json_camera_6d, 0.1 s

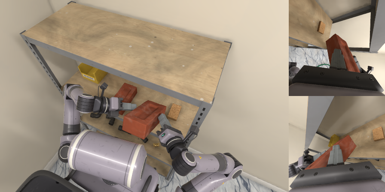R 75 92 699, -26 -61 75, 73 39 56, 0. L -49 51 750, 83 11 54, 55 -26 -79, 0. Camera 2004, -1 -59 -81
{"right": {"position": [0.075, 0.092, 0.699], "rotation": [0.632, -0.694, -0.344, 0.731, 0.388, 0.561], "gripper": 0.000}, "left": {"position": [-0.049, 0.051, 0.750], "rotation": [-0.056, -0.960, 0.275, 0.549, -0.259, -0.795], "gripper": 0.000}}

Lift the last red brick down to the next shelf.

{"right": {"position": [0.069, 0.068, 0.753], "rotation": [0.630, -0.684, -0.368, 0.739, 0.384, 0.553], "gripper": 0.000}, "left": {"position": [-0.036, 0.032, 0.793], "rotation": [-0.076, -0.965, 0.252, 0.547, -0.252, -0.799], "gripper": 0.000}}
